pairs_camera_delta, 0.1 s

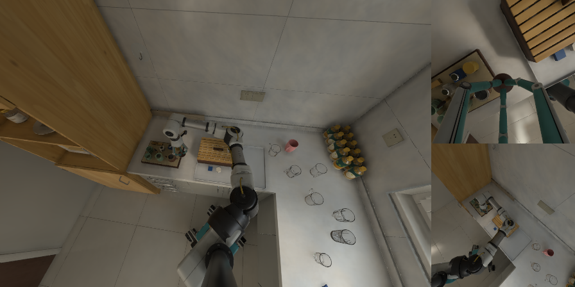R -249 68 1062, 1 52 85, 36 80 -49, 10, tips 0 -11 199, 8 5 200, -12 7 200. Base. Head -46 59. Camera 1076, 0 -51 -86

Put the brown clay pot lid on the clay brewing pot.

position x=-73 y=+5 z=+8 rotation rx=+0.5 ry=-0.3 rz=+0.2 grip=-10 thumb thumb_x=+0 thumb_y=+10 thumb_z=-3 index index_x=-13 index_y=-6 index_z=-5 middle middle_x=+16 middle_y=-9 middle_z=-6 | base forward=+0 left=+0 turn_left=+0.0
